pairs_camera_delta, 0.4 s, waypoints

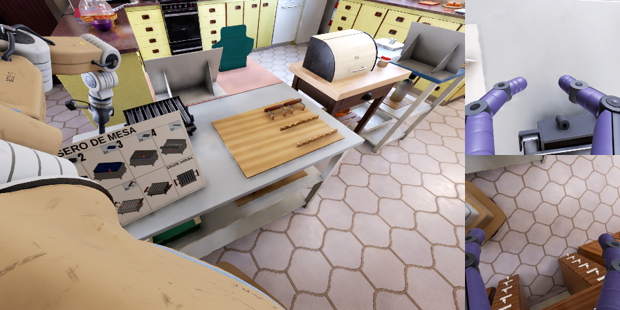R 441 192 67, 14 29 95, 97 -22 -8, 126, tips 0 -74 146, 0 74 147. L -494 -73 669, -45 65 61, -43 -76 49, 35, tips 0 26 146, 0 -26 146. Base. Head 34 49. Camera 611, 0 -66 -75

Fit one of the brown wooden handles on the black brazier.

R: position x=+1 y=-1 z=+1 thumb thumb_x=+0 thumb_y=+0 thumb_z=+0 | L: position x=+1 y=+0 z=+1 grip=+1 thumb thumb_x=+0 thumb_y=+0 thumb_z=+0 index index_x=+0 index_y=+0 index_z=+0 | base forward=+76 left=-43 turn_left=+0.1
